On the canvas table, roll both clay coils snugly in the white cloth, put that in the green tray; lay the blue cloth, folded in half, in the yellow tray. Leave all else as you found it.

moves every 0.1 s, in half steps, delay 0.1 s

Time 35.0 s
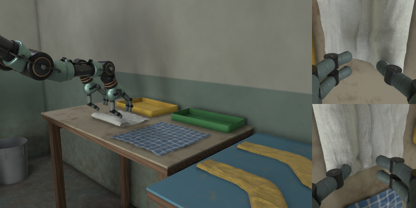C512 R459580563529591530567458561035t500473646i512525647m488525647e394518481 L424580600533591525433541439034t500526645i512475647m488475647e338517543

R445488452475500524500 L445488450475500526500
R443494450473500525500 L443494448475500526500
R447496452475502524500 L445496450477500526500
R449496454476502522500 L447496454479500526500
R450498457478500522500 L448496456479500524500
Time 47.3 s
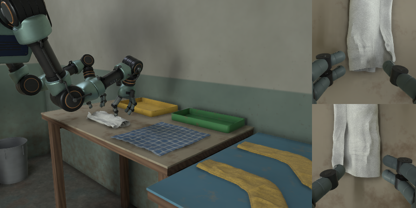C512 R459580559476594524571500570052t500465645i512534646m488534647e417548492 L420580598524592470429496430053t500535645i512466647m488466647e349548564

hold
R500498500
hold
hold
hold
R500510504 L504510498500502500500
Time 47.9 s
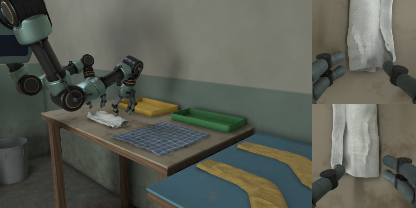C512 R459580559476594524571500570052t500465645i512534646m488534647e417548493 L420580598524592470429496430053t500535645i512466647m488466647e349548564

R503522508 L512522497
R503530508500500498500 L512530497502500498500
R504534504502500496500 L508532497506500497500
R500532500 L502530496507500495500
R498528498502500496500 L498526498507500495500
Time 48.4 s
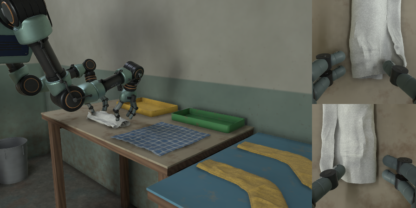C512 R460587561477594525571499570052t500465645i512534646m488534647e417548493 L423587598525592471428498431053t500535645i512466647m488466647e350549563

R498522498504500496500 L496522500507500495500
R498520500 L498520498505500494500
R498512498502500498500 L498512498502500496500
L498504498
hold
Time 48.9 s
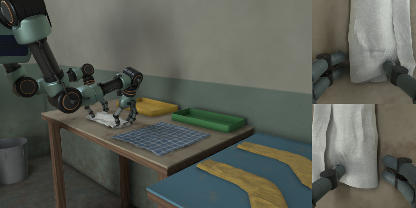C512 R460592561479594527571495570052t500465645i512534646m488534647e415549490 L422592598529592475428504431053t500535645i512466647m488466646e347550560

hold
Rt500504500i500496500m500496500 Lt500496500i500504500m500504500
Rt500505500i500495500m500495500 Lt500495500i500505500m500505500
Rt500505500 Li500505500
Rt500505500i500495500m500495500 Lt500495500i500505500m500505500
Rt500505500i500495500m500495500 Lt500495500i500505500m500505500
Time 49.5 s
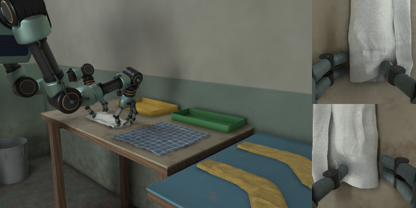C512 R460592561479594528571495570044t500469646i512530647m488532647e415549490 L423592598529592475428504431045t500531645i512470647m488468647e347550560

Rt500505500i500495500m500495500 Lt500495500i500505500m500505500
Rt500505500i500495500m500495500 Lt500495500i500505500m500505500
Rt500505500i500495500m500495500 Lt500495500i500505500m500505500
Rt500505500i500495500m500495500 Lt500495500i500505500m500505500
Rt500505500i500495500m500494500 Lt500495500i500505500m500505500
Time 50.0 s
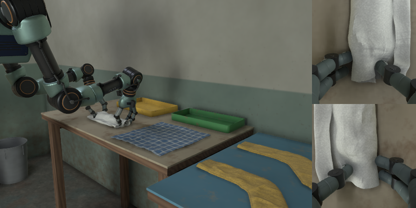C512 R460592561479594528571495570032t500476646i512523646m488528647e415549490 L423592598529592475428504431033t500524645i512477647m488471647e347550560

Rt500505500i500495500 Lt500495500i500505500m500505500
Rt500505500i500495500m500494500 Lt500495500i500505500m500505500
Rt500505500i500495500m500494500 Lt500495500i500505500m500505500
Rt500505500i500495500m500494500 Lt500495500i500505500m500505500
Rt500506500i500495500m500494500 Lt500495500i500505500m500505500
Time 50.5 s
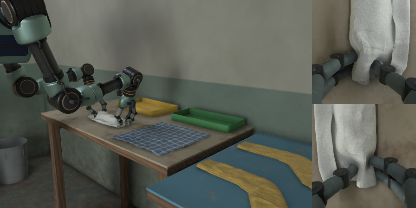C512 R460592561479594528571495570019t500483646i512516647m488523647e415549490 L422592598529592475428504431022t500518646i512484647m488475647e347550560

Rt500506500i500495500m500494500 Lt500494500i500506500m500505500
Rt500506500i500495500m500494500 Lt500494500i500506500m500506500
Rt500506500i500495500m500493500 Lt500494500i500506500
Rt500506499i500494499m500493499 Lt500493499i500507499m500506499
Rt500507499i500494499m500493499 Lt500492499i500508499m500506500
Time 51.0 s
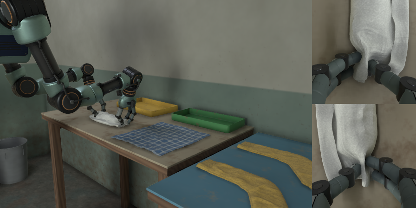C512 R460591561479594528571495570007t500490646i512510647m488518648e415549490 L422591598529592475428504431012t500513647i512489648m488479647e347550560

Rt500507499i500494499m500493499 Lt500498499i500509499m500506500
Rt500502499m500493499 Li500504498m500506499
Ri500493499m500493499 Lm500507499
Ri500498499m500493499 Lm500507500
Lt500497499m500506500
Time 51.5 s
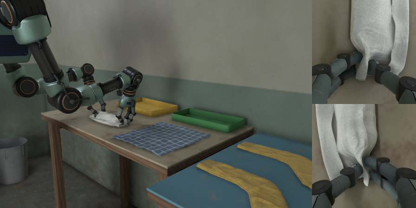C512 R460591561479594528571495570002t500491647i512507648m488513647e415549490 L423591598529592475428504431009t500513647i512490648m488483647e347550560

Rm500494500 Lm500507499
Rm500494499 Lm500508499
Rm500493499 Lm500508499
Rm500492499 Lm500508499
Lm500509499
Rm500492499
Rm500496498 Lm500509498
R496506498t500509496i500493497m500492496 Lm500510498
Rt500515493i500488495m500487494 Lm500510498
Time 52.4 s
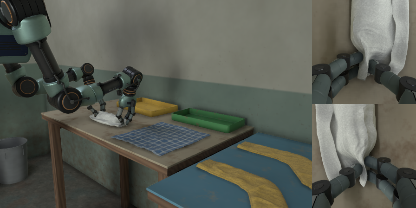C512 R460591561480594528571495570001t500490647i512508647m488508648e415549490 L423591598530592476428505431006t500513647i512491647m488488649e347550560

Rt500519491i500486494m500484493
Ri500486494 Lm500510498
Rt500518491 Lt500494498i500504499m500507497
Lt500488495i500509497m500512495
Lt500482491i500513494m500516492
Lt500481490i500514493m500517492
hold
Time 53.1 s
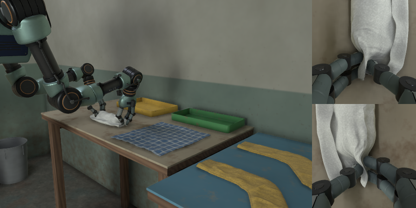C512 R460591561480594528571495570000t500491646i512507647m488508647e415549490 L423591598529592475428504431001t500510646i512492647m488493647e347550560

Lt500483492m500515493
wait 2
R496486498500500500500 L496486500500500498500
R496468498504500498500 L496468500498500496500
R498448498508500497500t500516492i500488495m500486494 L498448500499500494500
R498436498509500495500t500511495i500492497m500490496 L498436500499500494500t500488495i500510496m500510496
R502432498509500495500t500509496i500493497m500491497 L502434500497500494500t500492497i500507498m500507497
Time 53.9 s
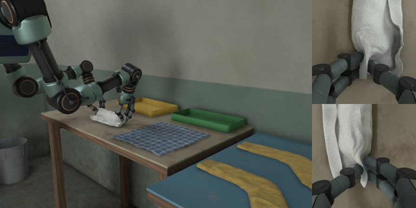C512 R460586561481593530571492570000t500491646i512507647m488508648e414550490 L422586598532591475428506430000t500510645i512492647m488494647e347550560

R508432501511498495500 L506432503497502490500t500491496i500507497m500508497
R526436505513498493500t500510495m500491496 L521436506497502486500t500489495i500508496m500509496
R541446508515498490500t500512494i500491496m500490495 L539446508500502482500t500487494i500510495m500510495
R563460513517498488500t500514494i500490496m500489495 L561460513500502480500t500486494i500511495m500512495
R575476514517498488500t500516493i500489495m500488494 L575476514501502476500t500484493i500512495m500513494
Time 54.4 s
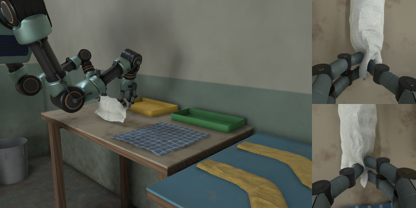C512 R465570562486591540570480569000t500491646i512507647m488507647e419548490 L427570599541587473429512431000t500510646i512492647m488494647e350548564

R585488517517498488500t500517492i500488494m500486494 L581488517501500476500t500483492i500513494m500514494
R584494519517498488500t500518491i500486494m500485493 L580496519503500476500m500514493
R586494519518498486500 L582496519505500476500
R585496517516498486500 L582498519504500478500
R585496517516498486500 L583496517506500479500
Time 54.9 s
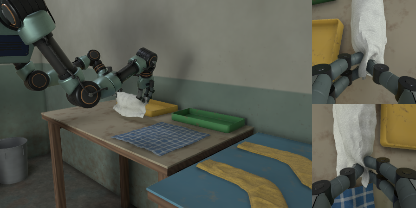C512 R487566568495585553565463566000t500491646i512507647m488507648e434544486 L449566604557578474432527432000t500510646i512492647m488494647e358543569

R584496519518498486500 L583496517508498477500
R584494519518498486500 L583496517510498477500
R584494519516498486500 L583496517512500477500
R584494519515498488500 L585496517514500477500
R584496519515498488500 L582498519516500478500
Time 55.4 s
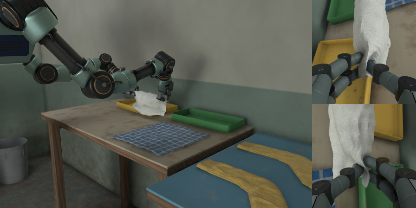C512 R510566573503576564558446561000t500491646i512507647m488507648e447536487 L472566609571567479439545435000t500510646i512492647m488494647e367536573

R582496519516498486500 L578498518522500478500
R577494516516498486500 L575496516526500479500
R561494513513500489500 L561496511522500482500
R545494509509500493500 L545496509515500488500
R522496504 L520498504509500493500
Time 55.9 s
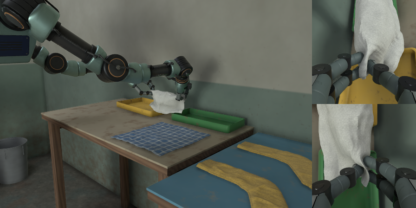C512 R532565578509566574550433554000t500491646i512507647m488507648e458521492 L493565614582556489448566445000t500510646i512492647m488494647e377523578

hold
R494496499500500498500 L494496499
hold
R494496497
hold
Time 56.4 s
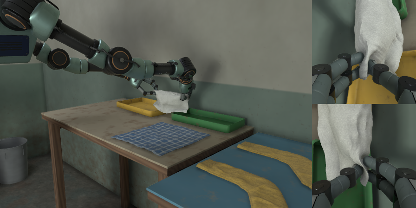C512 R535565579510565575549431553000t500491646i512506647m488507647e461517494 L496566615584554491450569448000t500510646i512492647m488494647e379520580

hold
hold
R492494497 L492494497
R490494497 L490494497
L492494497
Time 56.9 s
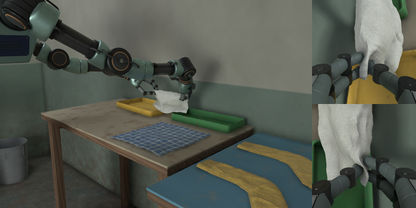C512 R535565579510565575549431553000t500491646i512506647m488507647e461517494 L496565615584554491450569448000t500510646i512492647m488494647e379520579

R494494497
hold
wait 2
R492496499 L492496499
R490496503 L488496501 B502498499
R485496504 L482496502500498500500 B503497498
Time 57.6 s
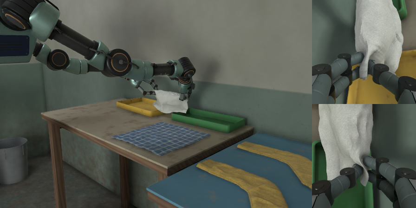C512 R534565579510565575549431553000t500491646i512506647m488507647e460519493 L496565615584554491450569448000t500510646i512492647m488494647e379521579

R483496506 L479496504 B504496497
R479498506500498500500 L477498506 B505496496
R473494509 L473496509500498498500 B506494496
R471496511500498500500 L469496509 B507494496
R468496513 L467496511500498500500 B508493495
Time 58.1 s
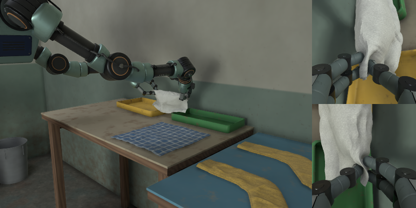C512 R534565579511565575549431553000t500491646i512506647m488507647e460522492 L496565615584554492450569448000t500510646i512492647m488494647e379526577

R466496515500498500500 L463496510500498500500 B509492494
R462498516500496500500 L461498512 B509491493
R462498516502496500500 L459498512500498500500 B510491493
R460496516 L454496513500496500500 B511490492
R458496520500496500500 L452496515 B512489492
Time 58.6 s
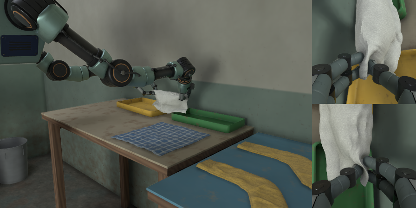C512 R534565579510565575549431553000t500491646i512506647m488507647e462528490 L495565615584554491450569448000t500510646i512492647m488494647e380534575

R455496521500496500500 L452498517500496498500 B511489492
R454496521500496500500 L450498517 B512489492
R454496521500496500500 L450498515498496500500 B512489492
R452496521 L448496517 B513488491
R454498521500496500500 L450498517500496500500 B513488491
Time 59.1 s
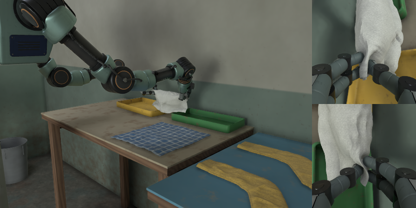C512 R534565579510565575549431553000t500491646i512506647m488507647e463533488 L495565615584554492450569447000t500510646i512492647m488494647e382541573

R454498519 L448498517 B513488491
R455496521502496500500 L450498517500496500500 B512488492
R454498521500496500500 L450496517 B512489492
R454496519500496500500 L450496515500498498500 B512489492
R456496519500496500500 L452498515500498498500 B512489491
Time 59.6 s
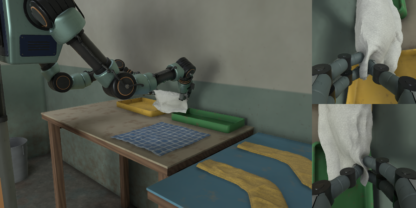C512 R534565580510565575549431553000t500491646i512506647m488507647e464537487 L495565615584554492450569447000t500510646i512492647m488494647e383546572

R458498520 L454498515500496500500 B511489492
R462496518500496500500 L458496514 B511490493
R462498514 L458496514500498500500 B510491493
R464496514 L461498512500498500500 B510491493
R466498515500498500500 L463498510500496500500 B509492494
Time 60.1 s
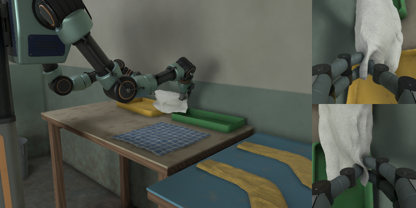C512 R534565579510565575549431553000t500491646i512506647m488507647e465540488 L495565615584554491450569448000t500510646i512492647m488494647e383549574

R470496513502496500500 L467496509 B508493495
R475496511 L471496509 B507494495
R477496510 L475498507 B506494495
R479496508 L479498506500498498500 B505495496
R483498504500498500500 L481496504 B504496497
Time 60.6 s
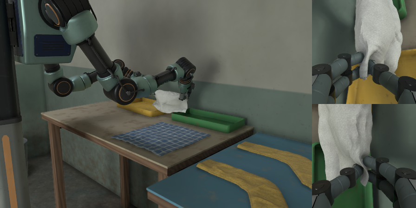C512 R534565580510565576549431552000t500491646i512506647m488507647e465541488 L495565615584554491450569448000t500510646i512492647m488494647e382550576

R488496503 L486496503 B503497498
R492496501 L490498501
hold
hold
hold
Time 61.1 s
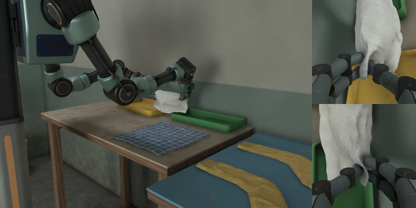C512 R534565579510565576549431553000t500491646i512506647m488507647e465541488 L495565615584554491450569448000t500510646i512492647m488494647e381551576

hold
hold
R517498492500502498500 L517496492
R538498484499506494500 L538496484502500498500
R565498473497510490500 L565498473502502496500
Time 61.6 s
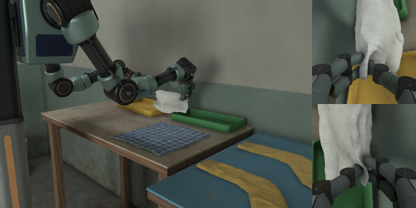C512 R536565579512565575549430552000t500491646i512506647m488507647e466541487 L497565614584553491451570448000t500510646i512492647m488494647e383551576

R584498465497514486500 L586498467503502494500
R599496462498516484500 L601496462503502494500
R599498460498516484500 L601496462505502494500
R601496460498516484500 L601496462505502494500
R601496460496516483500 L603496463503500494500
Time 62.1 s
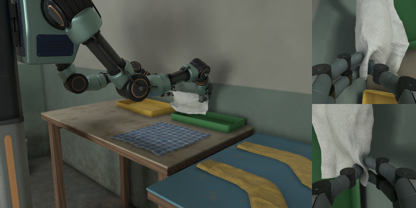C512 R561565570529564571546425548000t500491646i512506647m488507647e477537483 L522565606586550491453573451000t500510646i512492647m488494647e403547568

R601498462496516483500 L603498463503500494500
R597502462496516483500 L599502462505502492500
R572520467497512488500 L572520469505500492500
R545540473497508490500 L545540477505500494500
R512550481496504496500 L510552483500500498500
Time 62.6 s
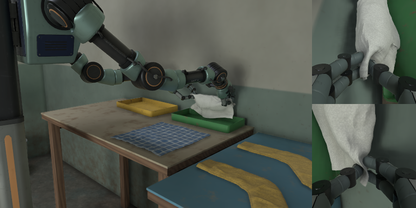C512 R585568561545561565542421545000t500491646i512506647m488507647e489528482 L547568597589545492456577453000t500510646i512492647m488494647e422534566

R492548483496502502500 L489550487496500504500
R480538482491502507500 L475542485489498511500
R476534477487502511500 L474534481482498516500
R474528477484500514500 L474528477477498524500
R476524477484500516500 L476522477477498528500
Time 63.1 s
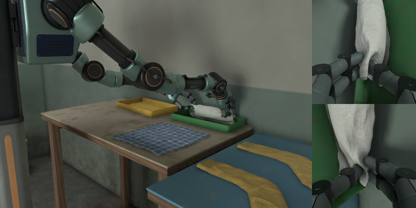C512 R583581556543568559547427550000t500491646i512506647m488506647e490528481 L544581592585551488451569446000t500510646i512492647m488494647e423533566

R478518478482500516500 L478518480477496530500
R478518480480500518500 L480516480479496532500
R478516482478500518500 L480514480482494534500
R480514482478502518500 L482514482484494535500
R482516484476504516500 L482516482490492535500
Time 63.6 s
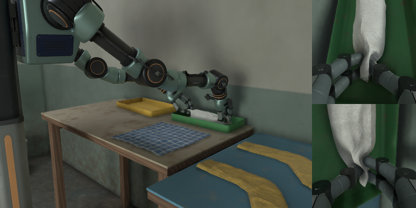C512 R578587550532583546557445561000t500491646i512506647m488506647e491526482 L539587586568570479438541433000t500510646i512492647m488494647e427529567

R485512488477504512500 L486512484496492534500
R489508491485502508500 L489508489500496522500
L492502497499500508500
hold
hold
